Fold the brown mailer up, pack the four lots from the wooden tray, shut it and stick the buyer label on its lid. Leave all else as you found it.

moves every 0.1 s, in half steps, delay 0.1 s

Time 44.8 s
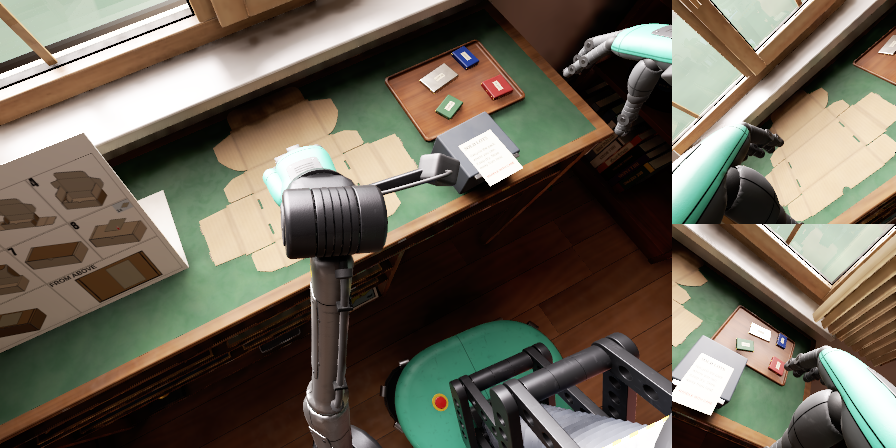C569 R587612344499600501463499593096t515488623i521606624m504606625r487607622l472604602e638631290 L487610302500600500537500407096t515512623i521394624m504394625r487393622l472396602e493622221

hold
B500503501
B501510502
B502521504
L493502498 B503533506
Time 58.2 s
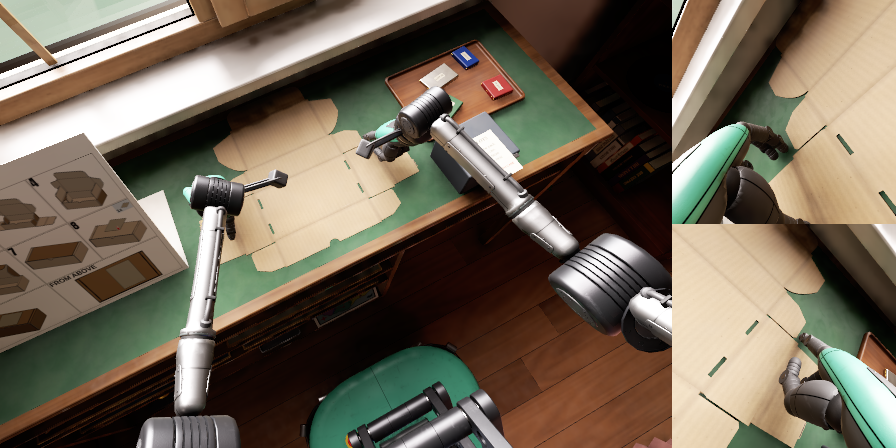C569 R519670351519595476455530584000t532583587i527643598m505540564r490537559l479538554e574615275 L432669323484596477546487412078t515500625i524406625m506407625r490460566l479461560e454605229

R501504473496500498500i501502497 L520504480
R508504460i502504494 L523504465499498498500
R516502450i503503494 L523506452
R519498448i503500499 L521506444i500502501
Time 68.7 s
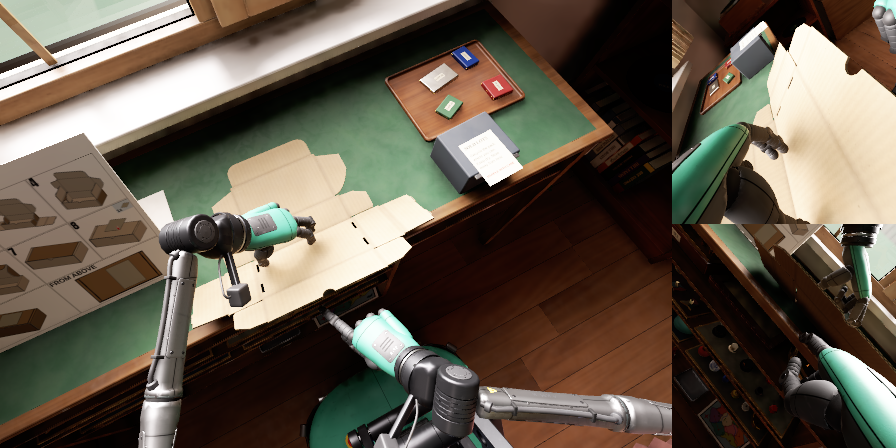C569 R501672261492599508428488568000t532583587i527643597m505540564r490537559l479538554e609625234 L466665303500600499414500448078t515500625i524407626m506406625r490460566l479461560e444612211

R505554491504500505500 L505530488
R503554495 L505528493
R503554497503500503500 L503526495
R502548499503500503500i500502498 L502528493t500498500m500501500
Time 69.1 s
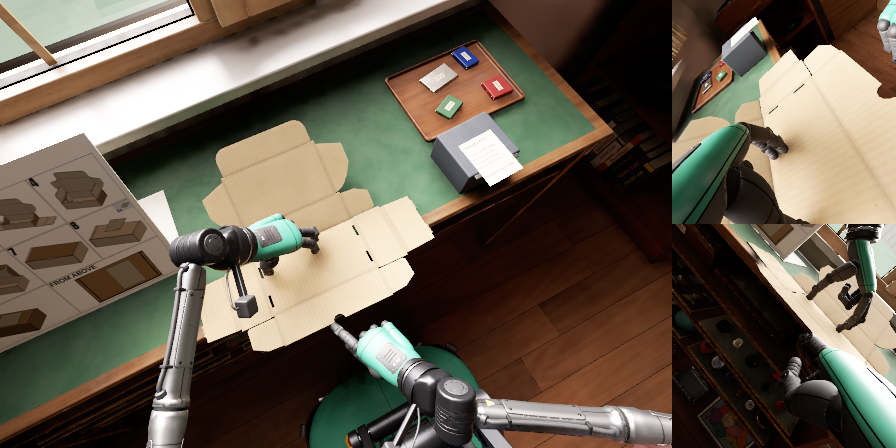C569 R502683259489599510428485568000t532583587i527642598m505540564r490537559l479538554e610624232 L468670301500600500414500448079t515501625i524407626m506406625r490460566l479461560e445613209

R500528500i500503497 L500524494t500492501i500503500m500504500r500500498l500500499
Ri500501499 Lt501485501i500506500m500506500r500500497l500500497
Lt501486501l501500497
Ri500499501 Lt501488501i500504501m500505501r500500497
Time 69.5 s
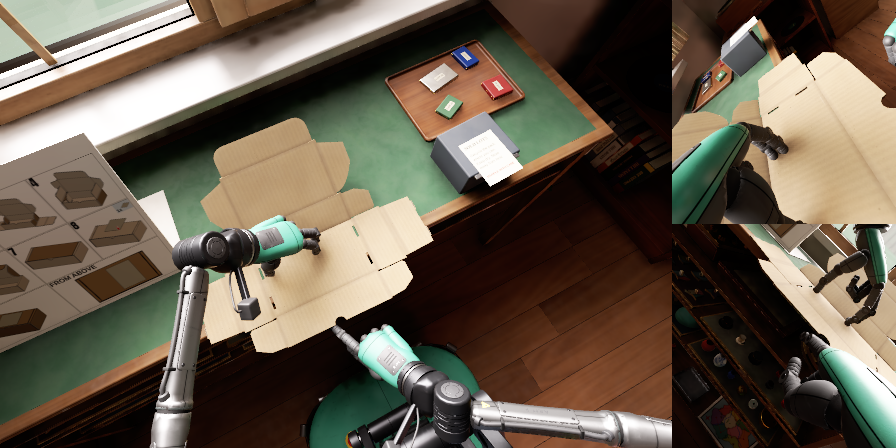C569 R503689258488599511428483568000t532583587i527645595m505540564r490537559l479538554e609625231 L468671300501600501415501448079t515502624i524408625m506407624r490460565l479460558e445614208

Lt501492501i500501501m500502501r500500497l501499498
R500490500500496500500 Lt500494501m500501501l500500498
R502474496500492500500 Lt500495501r500499498l500500498
R500462497499492498500 Lt500494500l500500499
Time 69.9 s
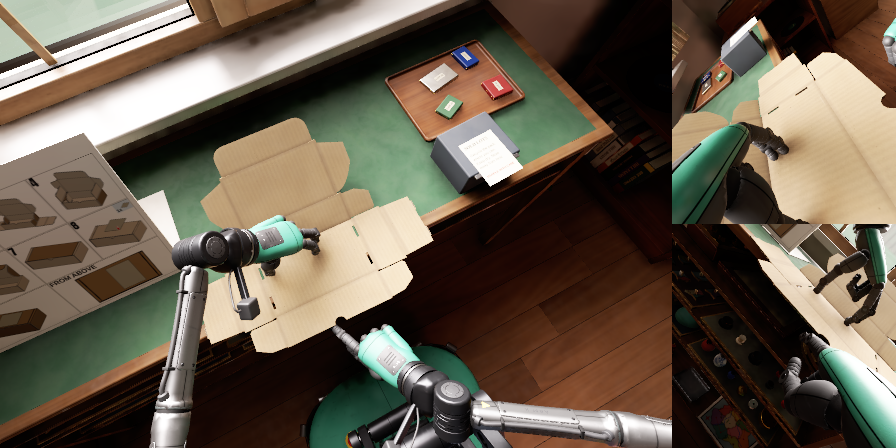C569 R503688258488599511428483567000t532583587i527644596m505540564r490537559l479538554e610625231 L468671300501600501414501448077t515500625i524409626m506408625r490460561l479460555e445614209

R500458500 Lt501490500i500503500m500504500r499499498l500499499
R495456509497498500500 Lt501487500i500504500m500505500r499499498l500499498
R490458516497500500500i499503496 Lt501489501i500503500m500504500r500499497
R486460524499500498500i498507492e492502525 Lt501492501i500502500m500502501r500499498l500499498
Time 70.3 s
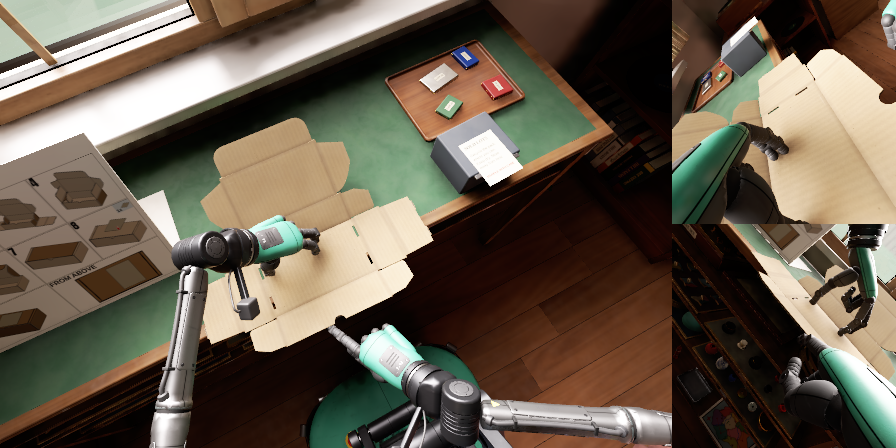C569 R503681258488599510425485565000t532583587i527640600m505540564r490537559l479538554e612624233 L468671300501600500415501448077t515500624i524408626m506408625r490458559l479459553e445614208

R484462531499500498500i497510488 Lt501494501i500501500m500500501l500500499
R484466537497500497500i495510487 Lt501496501m501499501r500500501l500500501
R481470539497502497500i494505493 Lr500501503l501501503
R479476544496502495500i493505493 Lt501497500i501500500m500498500r500501503l501501503
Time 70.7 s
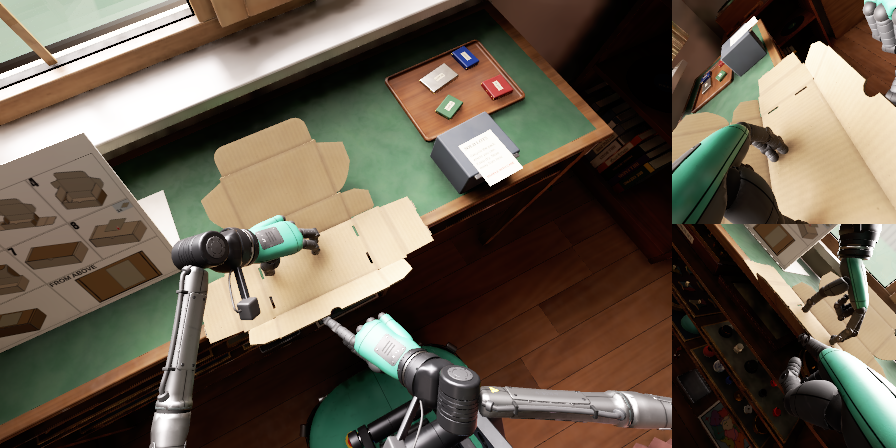C569 R501674261490599508424487564000t532583587i527643598m505540564r490537559l479538554e610624238 L468671300501600500415501448076t514500624i523408625m506410625r490458557l478459552e445614209

R479484546495504497500i493505494 Lr500501503l501501503
R480494551493504495500 Lt501498500r500501503
R481500549495504494500i496504494 Ll500501502
R485502538i498504494 Lr500500502
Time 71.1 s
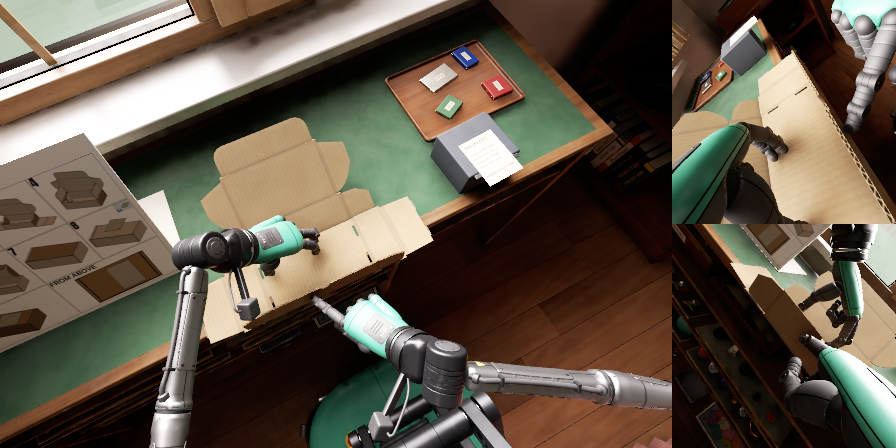C569 R498671268493600506424491564000t532583587i525644597m505540564r490537559l479538554e605625243 L468671300500600501415501448076t514500624i524408625m506409624r490459562l479460556e445614208

Ri500504494 Ll500500501
R506502495500502503500i501502496 Li500499500m500498501r500500501l500500501
R521502472502502506500i503500500 Lr500500501
R536510459504502505500i503497503
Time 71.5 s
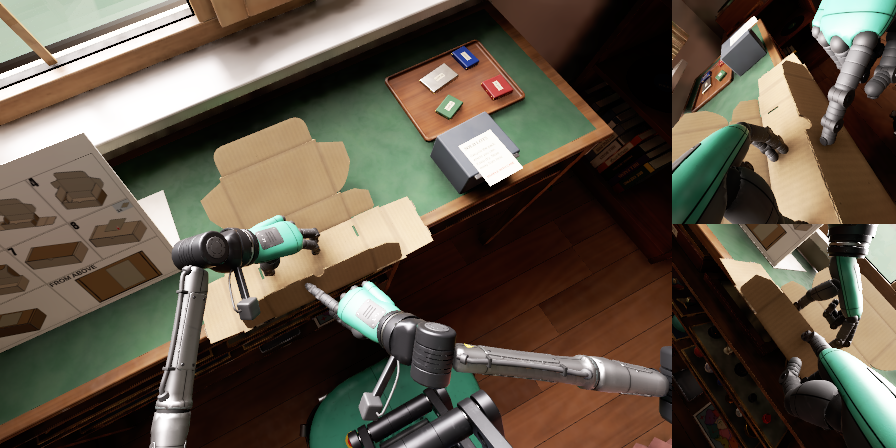C569 R497671271493600505424492564000t532583587i527647592m505540564r490537559l479538554e606625243 L468671300501600500415501448076t514500624i524408625m506410624r490459564l479461558e445614209

R548518460504502505500i502495507 Lt501499500
R556518482500496500500i499496506e558474498
R562512505498488494500i498497504e560464531 Ll500500501
R565506531493480488500i498500500
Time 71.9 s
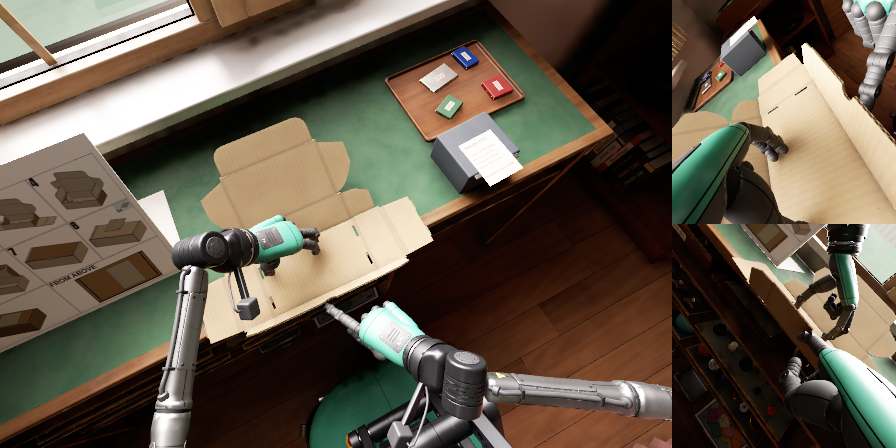C569 R507673265491599507423489563000t532583587i528642598m505540564r490537559l479538554e617620242 L468671300501600501414501448076t514500624i523408625m506409624r490459564l478461558e445614209

R568502544489474483500i499502498
R571498553487470482500
R572496555487470482500
R570494556487470482500
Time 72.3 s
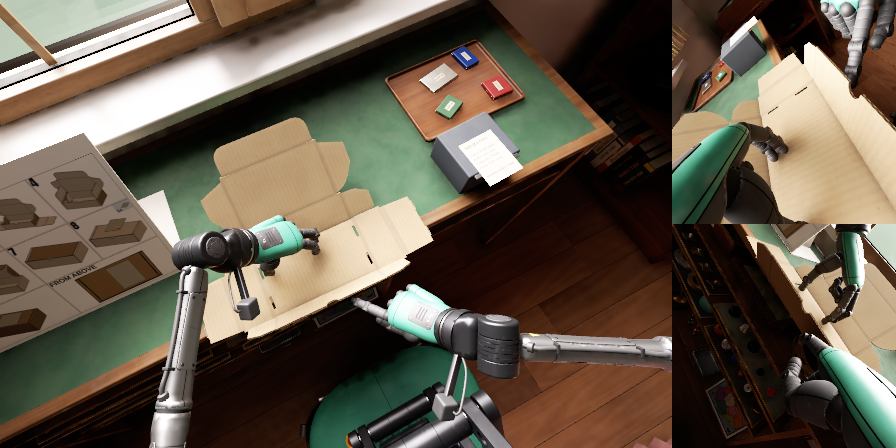C569 R519674272500600502414499551000t532583587i527644597m505540564r490537559l479538554e625612253 L468671300501600501414501448076t514500624i523408625m506410624r490459564l478461559e445614208

R566494554489468483500
R560494556492468484500
R555494556494466487500
R549492555495466488500
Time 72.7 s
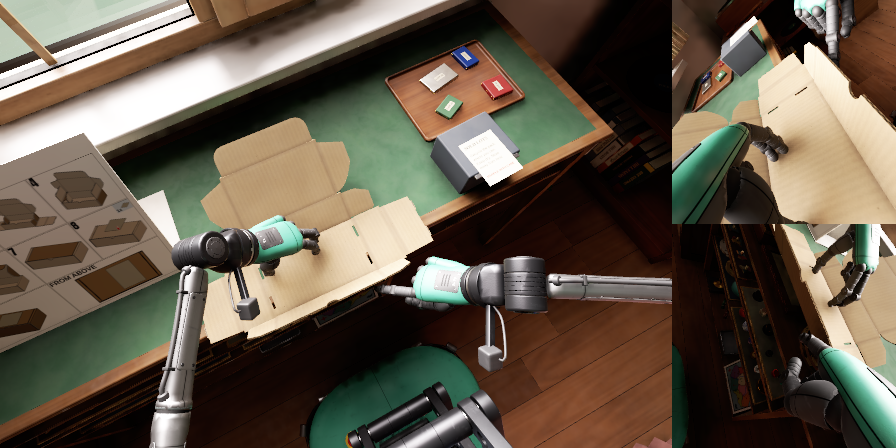C569 R534673283513599497405514528000t531583587i527644597m505540564r490537559l479538554e632595268 L468671300501600501414501448076t514500624i523408625m506410624r490459564l478461559e445614208

R548494554495466488500
R533496540497476490500
R514498520
hold
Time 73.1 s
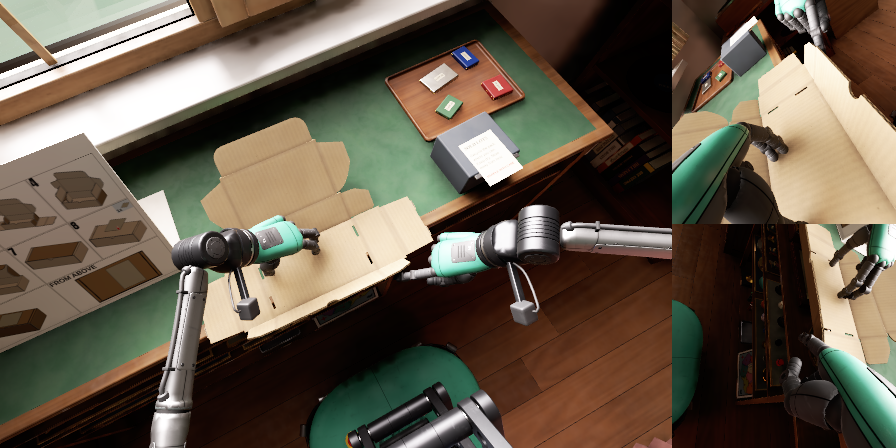C569 R543671292520598498403520509000t531583587i527644597m505540564r490537559l479538554e632590271 L468671300501600501414501448076t514500624i523408625m506410624r490459564l478461559e445614208

R498500501
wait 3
R500502500
hold
hold
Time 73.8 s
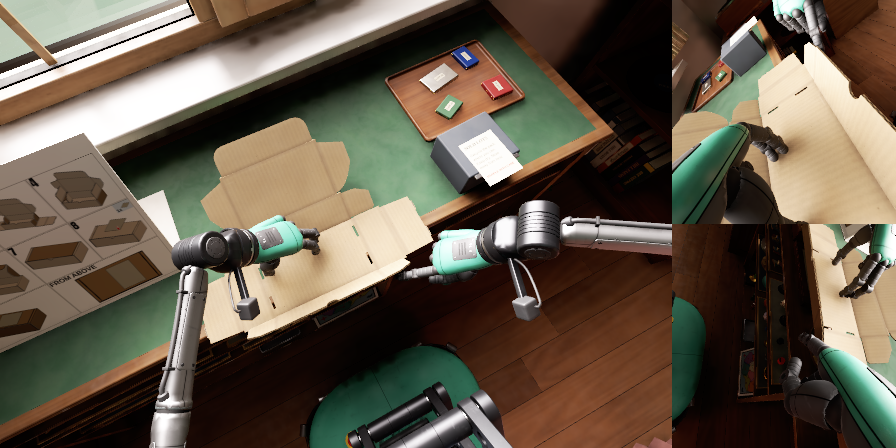C569 R543671292521598498403521509000t531583587i527644597m505540564r490537559l479538554e632590271 L468671300501600501414501448076t514500624i523408625m506410624r490459564l478461559e445614208

hold
R500492516499498498500
R500484531499494498500
R496478542499492498500
R491480542499488498500
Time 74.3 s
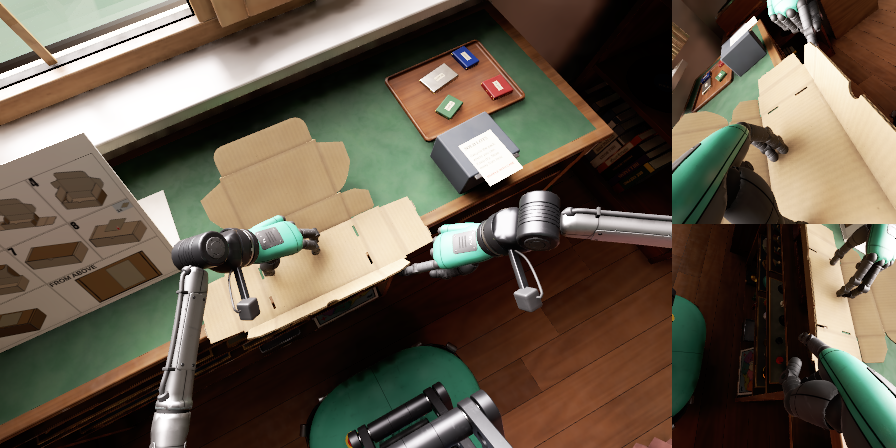C569 R543669296522598498403522506000t531583587i527644597m505540564r490537559l479538554e632590272 L468671300501600501414501448076t514500624i523408625m506410624r490459564l478461559e445614208

R484482540499486498500i499500499
R478484539500484497500i499502496
R473486536500482497500i498503495
R469488534500482497500i498504495
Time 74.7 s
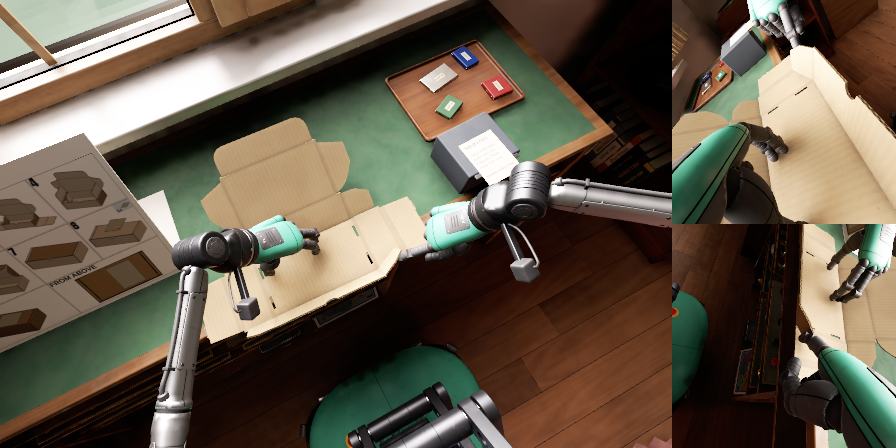C569 R540666303523597501403523496000t532583587i527643596m505540564r490537559l479538554e628591275 L468671300501600501414501448076t514500624i523408625m506410624r490459564l478461559e445614208

R465490530500482497500i498503497
R462490526500482494500i498500501
R457490520499482493500i499497505
R456490516501480492500i500496506
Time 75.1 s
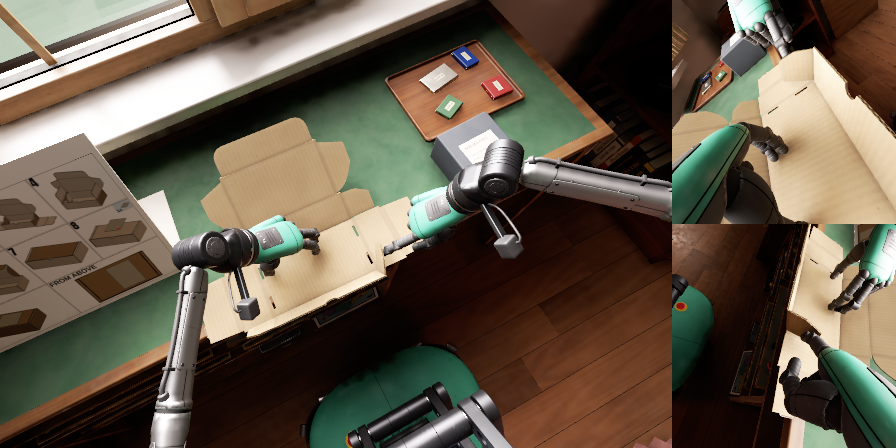C569 R533663309527596504405527482000t531583587i525643597m505540564r490537559l479538554e617596281 L468671300501600501414501448076t514500624i523408625m506410624r490459564l478461559e445614208

R455492509502480490500i502497504
R453496503504478492500i503500499
R454500494502476490500i504504494
R457504489502476490500
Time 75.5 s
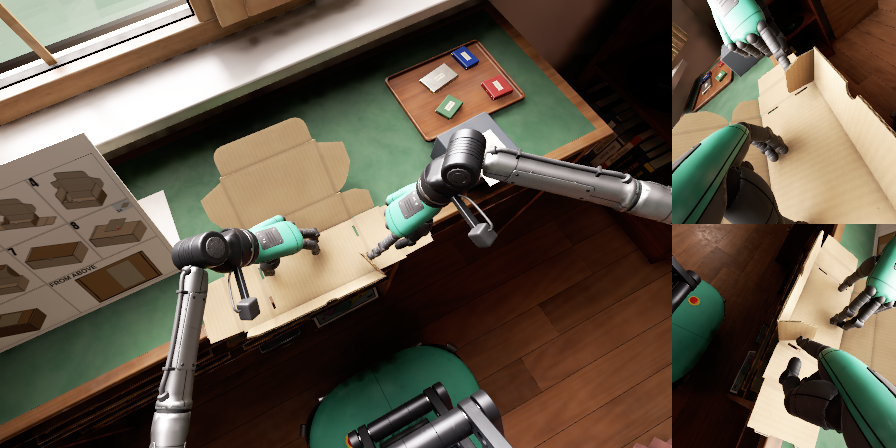C569 R525662310531595510410532470000t532583587i527639602m505540564r490537559l479538554e609599284 L468671300501600501414501448076t514500624i523408625m506410624r490459564l478461559e445614208

R466510479504482492500i500505494
R475514474503488495500i498505494
R488512479i496505494
R499504496i497505494
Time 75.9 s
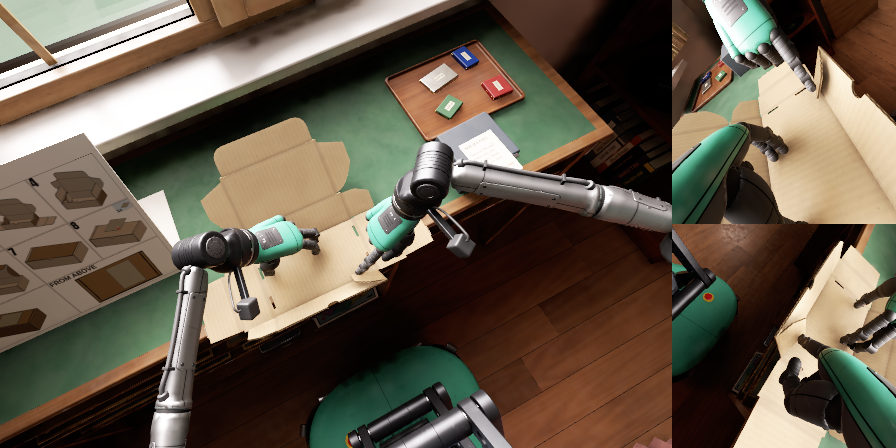C569 R519664306534593515416538461000t532583587i526643598m505540564r490537559l479538554e601601286 L468671300501600501414501448076t514500624i523408625m506410624r490459564l478461559e445614208

R515492518498508504500i499504494
R530484535496518508500i502504494
R547490534496526511500i506504494
R556500526495528512500i504502496
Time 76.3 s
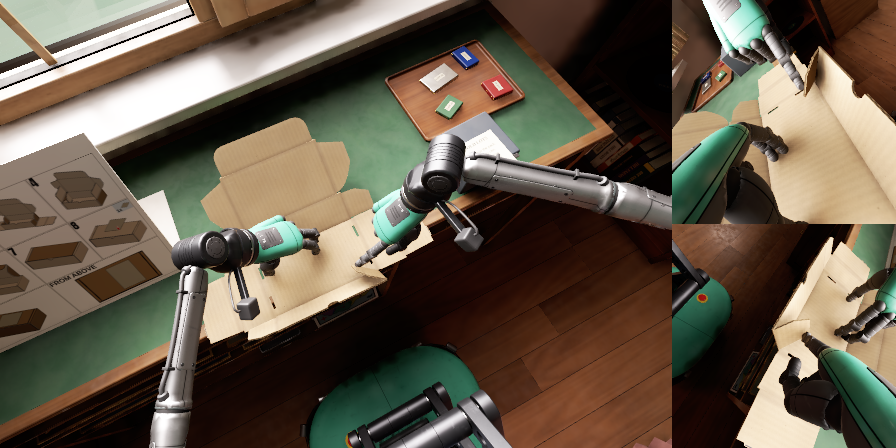C569 R523662309532594512412534467000t531583587i525647593m505540564r490537559l479538554e604600285 L468671300501600501414501448076t514500624i523408625m506410624r490459564l478461559e445614208

R555500550495514512500i501499501
R547494584497500513500i499495507
R529496603509496514500
R514502601522500513500i499497504e502488509
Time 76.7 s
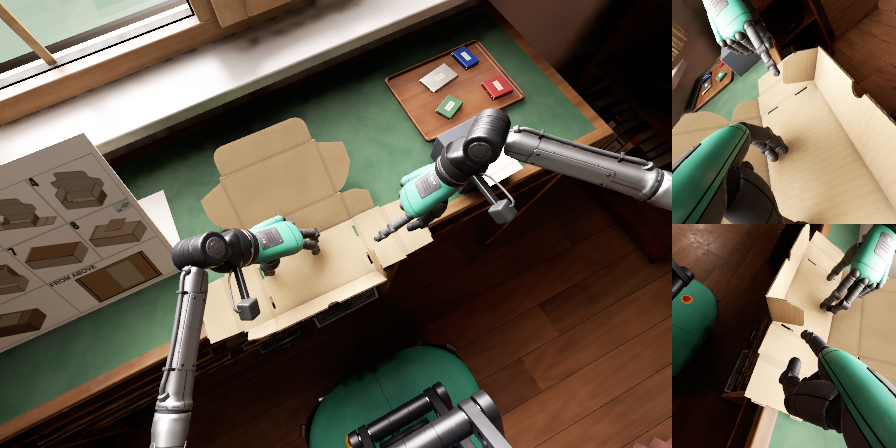C569 R533661321524597508407525473000t532583587i527646595m505540564r490537559l479538554e613597284 L468671300501600501414501448076t514500624i523408625m506410624r490459564l478461559e445614208

R503506594532506513500
R499510592534508513500
R488532586530506511500
R480550576523502509500
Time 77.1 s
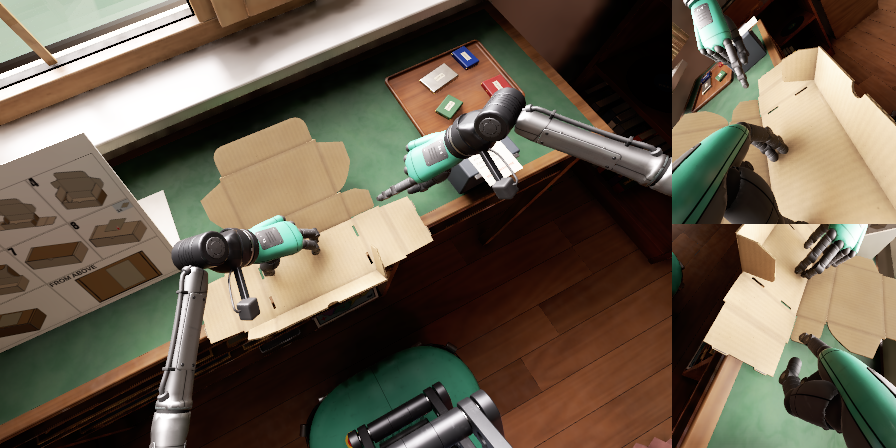C569 R533664342515595528404521482000t531583587i527644597m505540564r490537559l479538554e611596285 L468671300501600501414501448076t514500624i523408625m506410624r490459564l478461559e445614208

R481542549514500504500
hold
R495504504
hold
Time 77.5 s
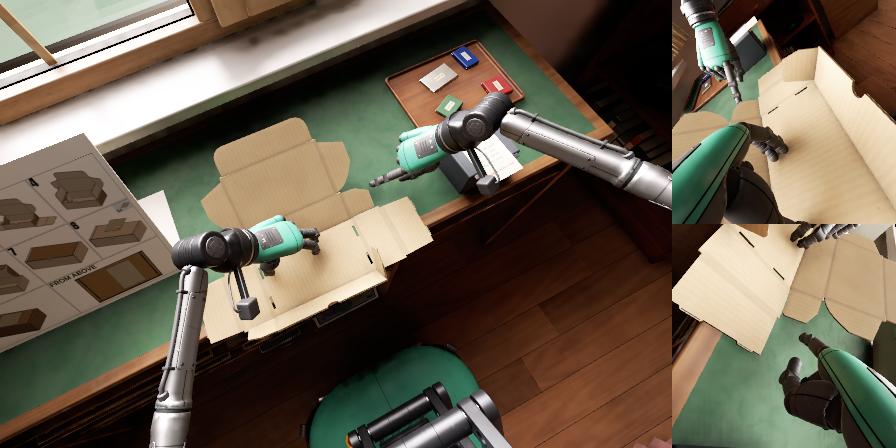C569 R530669349514593533403520484000t532583587i527644597m505540564r490537559l479538554e607599285 L468671300501600501414501448076t514500624i524408625m506410624r490459564l478461559e445614208

hold
hold
R482510491
R472514482
R474508478
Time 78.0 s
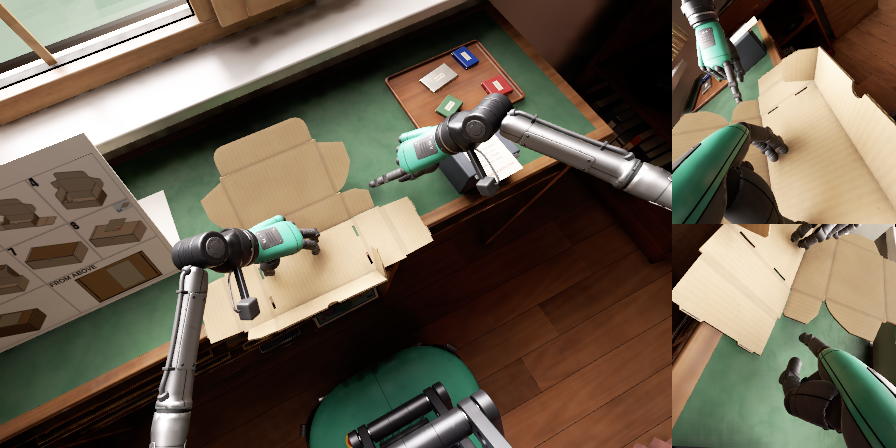C569 R530669348514593534403520484000t532583587i527644597m505540564r490537559l479538554e606599285 L468671300501600501414501448076t514500624i523408625m506410624r490459564l478461559e445614208

R487492482499502498500
R493486482496502498500
R493484482495502497500i503503496
R492486481493502498500i505504494
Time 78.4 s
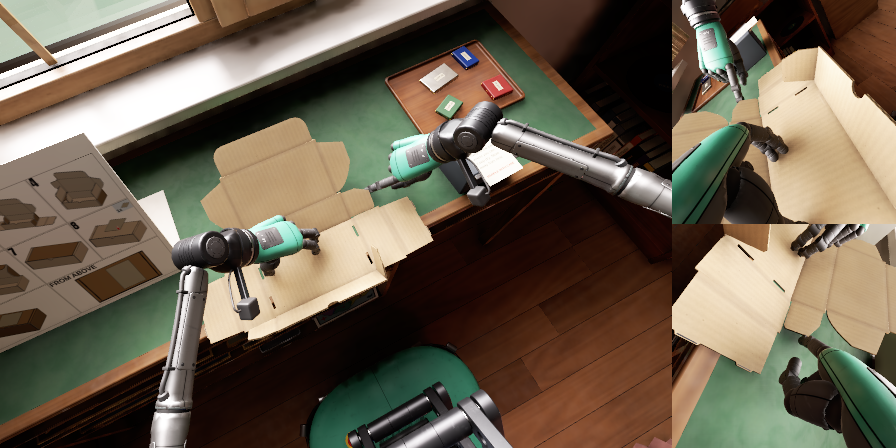C569 R527669344515593533403520485000t532583587i524641600m505540564r490537559l479538554e606600285 L468671300501600501414501448076t514500624i523408625m506410624r490459564l478461559e445614208

R491486476490504498500i507504494
R487486469486504496500i509506492
R485484463484504493500i511509488
R486484465484506490500i508507490
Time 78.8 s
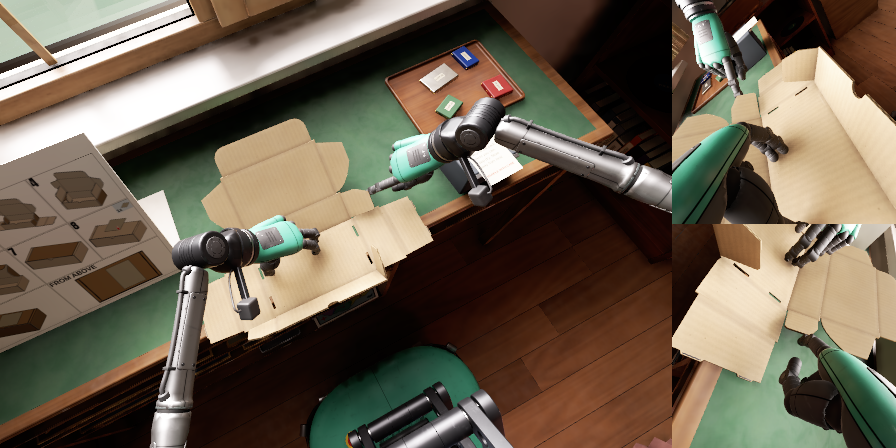C569 R526666340517595526403521487000t532583587i529642598m505540564r490537559l479538554e607599285 L468671300501600501414501448076t514501624i523408625m506410624r490459564l478461559e445614208

R489484465482506491500i500503496
R487486466482506491500i492498505
R483486467481506490500i487497506
R476488471483508489500i487495506
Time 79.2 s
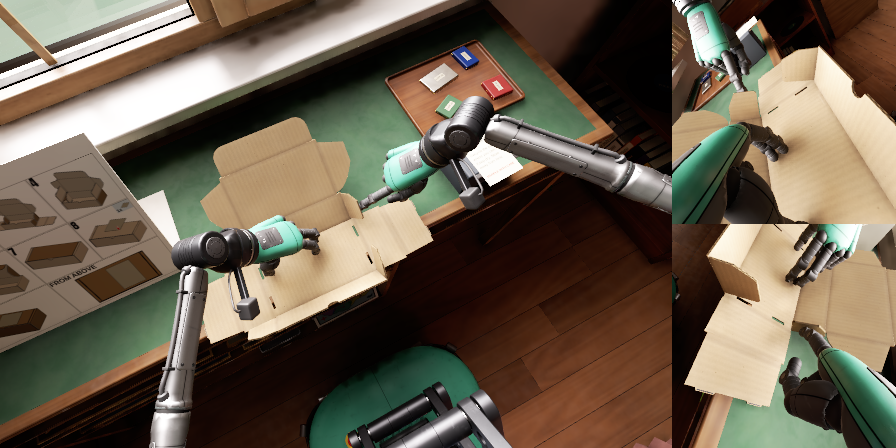C569 R524663332523596515404525488000t532583587i531646593m505540564r490537559l479538554e605599286 L468671300501600501414501448076t514500624i523408625m506410624r490459564l478461559e445614208

R470490473485508489500i490493507
R466494479491508489500i498501498
R462500482495508488500i509505495
R458506488498508488500i512505495
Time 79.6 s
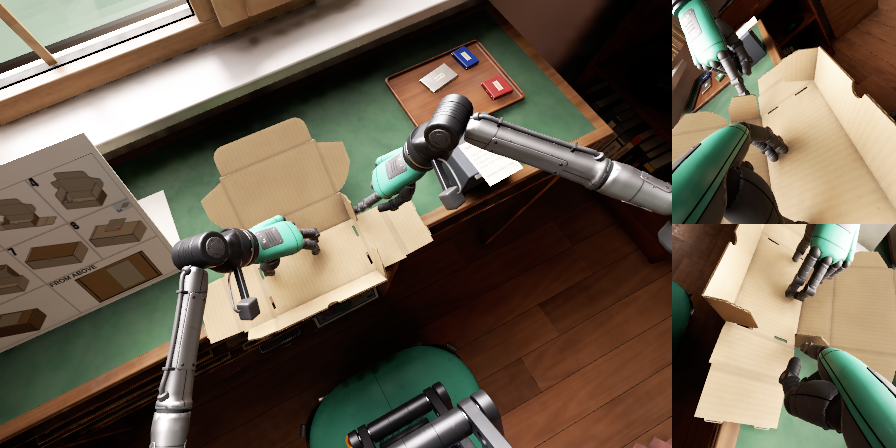C569 R519661326531595504405531490000t532583587i516637604m505540564r490537559l479538554e599599288 L468671300501600501414501448076t514500624i523408625m506410624r490459564l478461559e445614208

R460512492499506490500i512504495
R463520500499504493500i513503494
R471526506i510504494
R482520507i503504494
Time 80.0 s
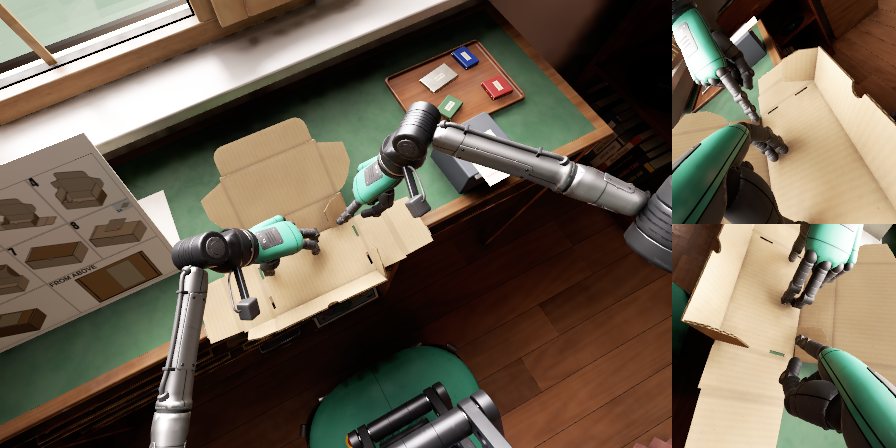C569 R511663324538593501407538495000t532583587i534641600m505540564r490537559l479538554e588601289 L468671300501600501414501448076t514500624i523408625m506410624r490459564l478461559e445614208

R497508505i492506494
R522486505501498504500i489506494
R548474504502494509500i489505493
R563478515503490513500i488504493
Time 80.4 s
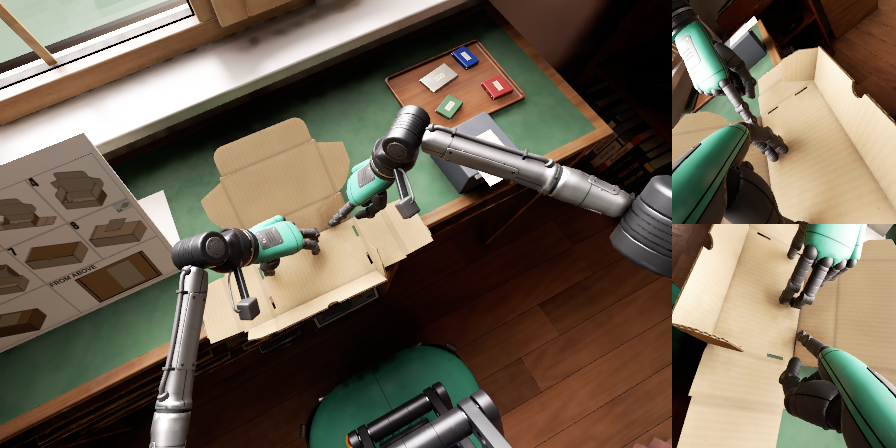C569 R511664324537593501407537494000t532583587i529646594m505540564r490537559l479538554e589601289 L468671300501600501414501448076t514500624i523408625m506410624r490459564l478461559e445614208

R565494519506490516500i491502496
R574504501502504514500i501497504
R583506472497518513500i507495507e607478465
R589506454495528512500i507495506
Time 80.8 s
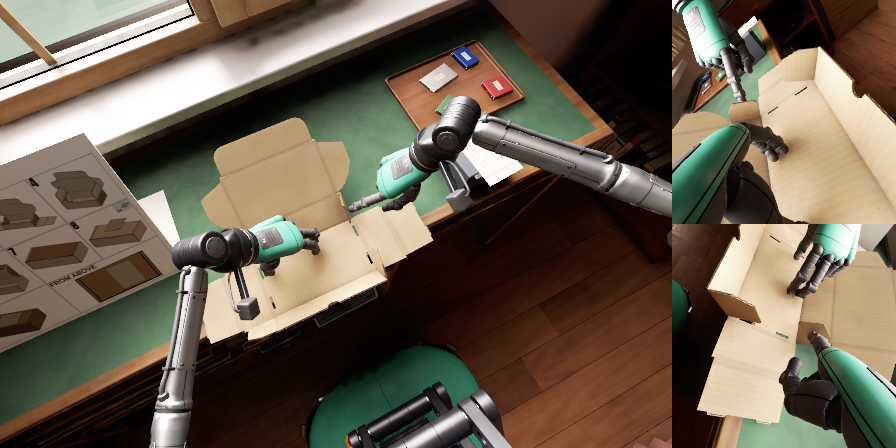C569 R526662325526596505404527493000t531583587i521647592m505540564r490537559l479538554e611598284 L468671300501600501414501448076t514500624i524408625m506410624r490459564l478461559e445614208

R590506448495528512500i504498503
R587512448495526512500
R584520448499524511500
R583524446501522510500
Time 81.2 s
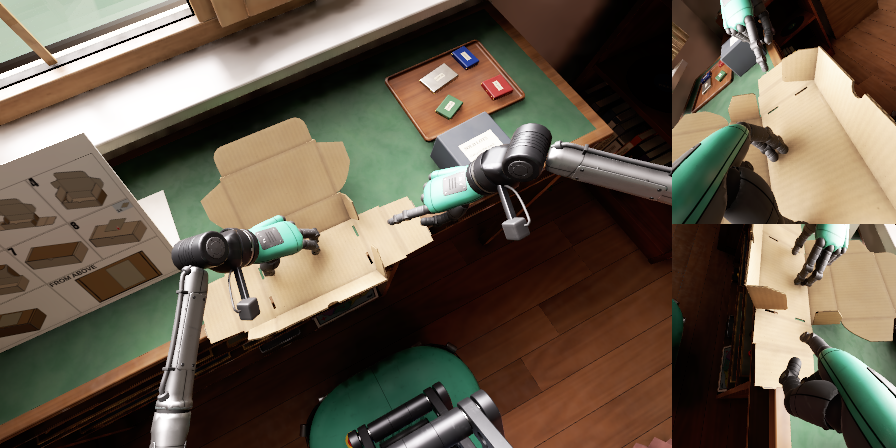C569 R542663316519598499402519509000t532583587i526644596m505540564r490537559l479538554e627591277 L468671300501600501414501448076t514500624i523408625m506410624r490459564l478461559e445614208

R582524445501520510500
R583526443501520510500
R576526447499520508500
R550516466500514506500
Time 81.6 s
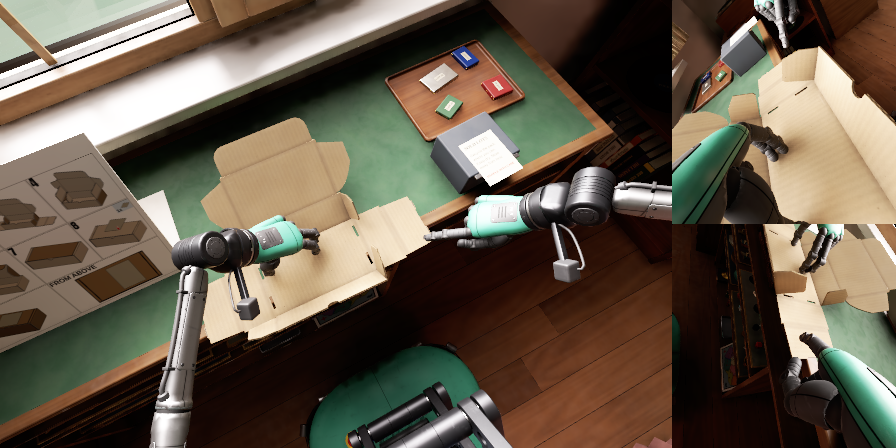C569 R558668305511599498403511523000t532583587i526644596m505540564r490537559l479538554e641575269 L468671300501600501414501448076t514500624i523408625m506410624r490459564l478461559e445614208

R518506487
R500502500500500500500
hold
hold
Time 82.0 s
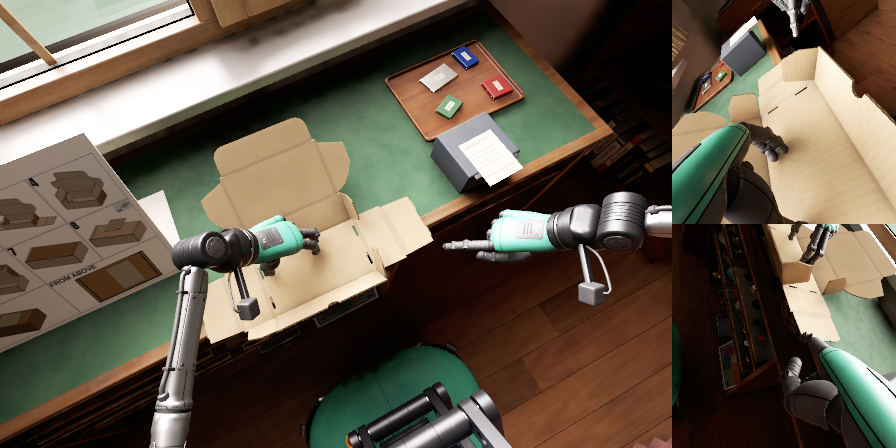C569 R564670300508600497405509529000t532583587i526644596m505540564r490537559l479538554e644568268 L468671300501600501414501448076t514500624i523408625m506410624r490459564l478461559e445614208

R497524500501500504500
R493548498502500509500
R490566498503500510500
R487562506505500512500
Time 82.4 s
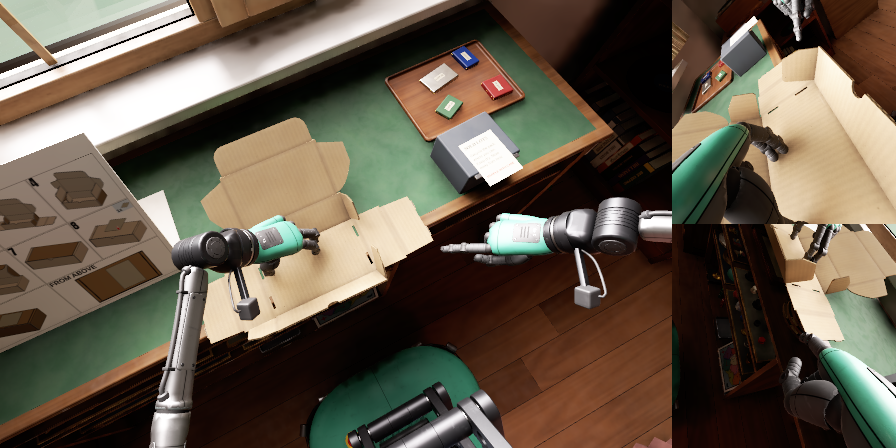C569 R563676299505600498404505529000t532583587i526644596m505540564r490537559l479538554e643574267 L468671300501600501414501448076t514500624i523408625m506410624r490459564l478461559e445614208

R473542520503498510500
R458516538502494509500
R458486543501490504500
R470466536500484500500
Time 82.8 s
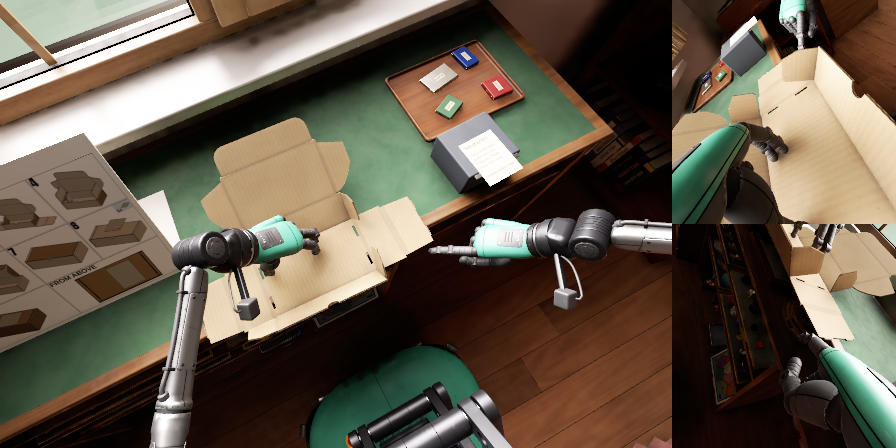C569 R558683303499600500404499528000t532583587i526644596m505540564r490537559l479538554e640582267 L468671300501600501414501448076t514500624i523408625m506410624r490459564l478461559e445614208

R482446528499480496500
R484434524499478493500
R481430524498478491500i497502497
R475430521498476491500i496503496
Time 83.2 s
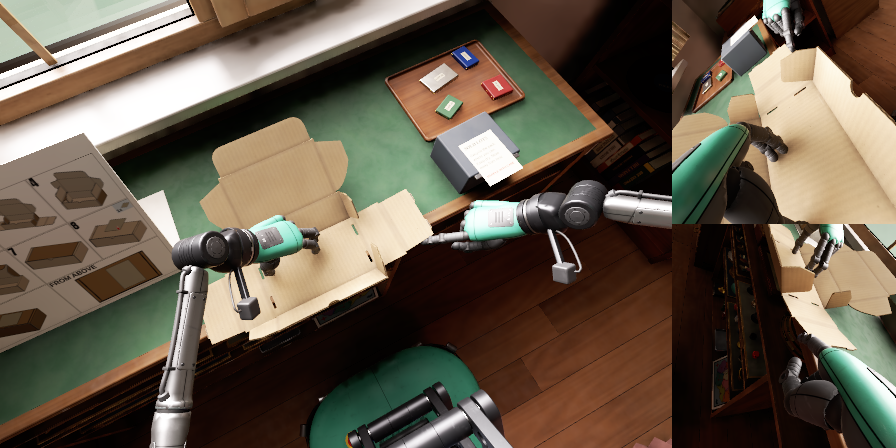C569 R554674308501600500401501515000t532583587i528642598m505540564r490537559l479538554e638581270 L468671301501600501415501448076t515500624i523408625m505410624r490459564l478461559e445614208

R469432519498476491500i494505494
R460434515499476490500i494505494
R452440509499480490500i494504495
R448446497499484490500i500501498
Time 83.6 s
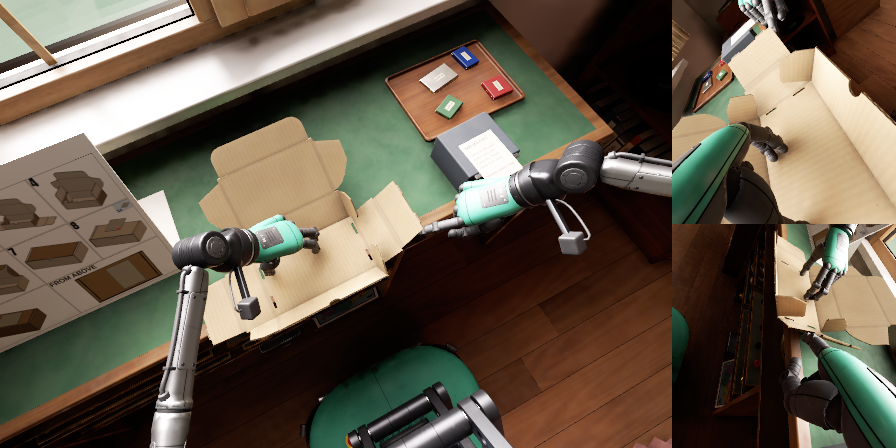C569 R549661311507600500400507497000t532583587i523645594m505540564r490537559l479538554e636581273 L468671301500600501415501448077t515500624i523407625m505409624r490459564l478461559e445614208

R443454488499488490500i505499502
R439462480499492490500i511496504
R435472476499496490500i511494506e458524528
R436482473501500492500i511495503
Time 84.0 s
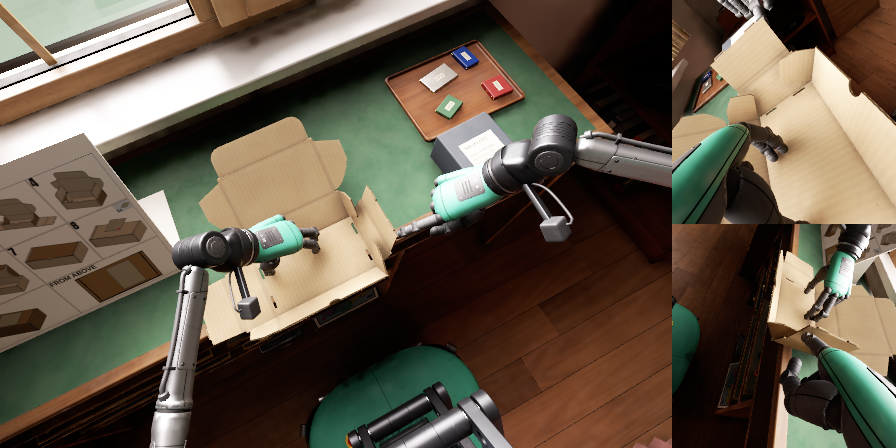C569 R538651309514599501402514488000t532583587i526644597m505540564r490537559l479538554e629586278 L468671301500600501415501448077t515500624i523407625m505409624r490459564l478461559e445614208

R433494473i505498501
R437502472i497504496
R459504482i489506494
R486500496i489507494
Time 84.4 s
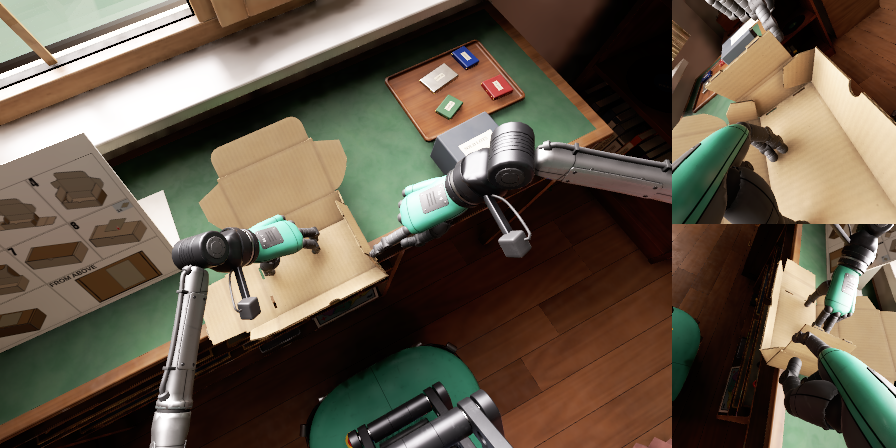C569 R526649304518598501402518488000t532583587i534639601m505540564r490537559l479538554e620592282 L468671301500600501415501448077t515500624i523407625m505409624r490459564l478461559e445614208

R524498514i489505495
R554500528i490503496
R572502536i495501498
R575508536i505504494
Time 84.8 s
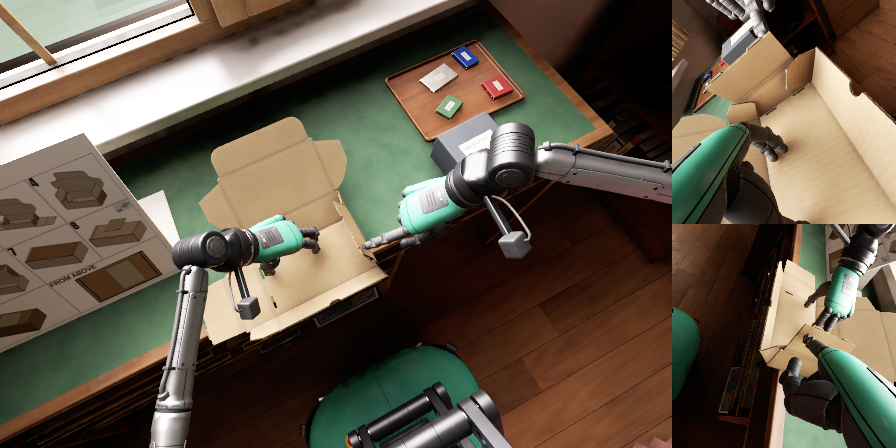C569 R529649305517598502402517488000t532583587i519645595m505540564r490537559l479538554e622590281 L468671301500600501415501448077t515500624i523407625m505409624r490459564l478461559e445614208

R572518536500500503500i513504495
R569526533498500504500i513504494
R566520536500498506500i505500499
R562502540500496506500i499497503
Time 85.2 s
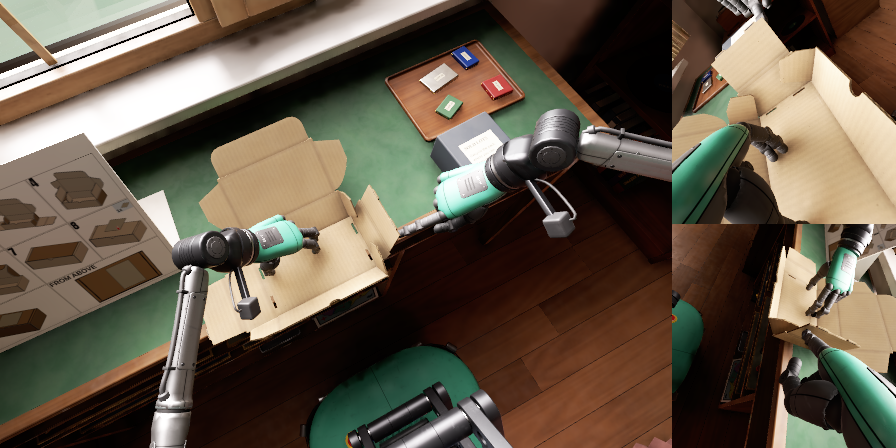C569 R543652312515599501402515488000t532583587i529649590m505540564r490537559l479538554e631584278 L468671301500600501415501448077t515500624i523407625m505409624r490459564l478461559e445614208

R556482545500496506500i497498503
R549468545498496507500i498501499
R530476530498496504500
R512490514i500501499
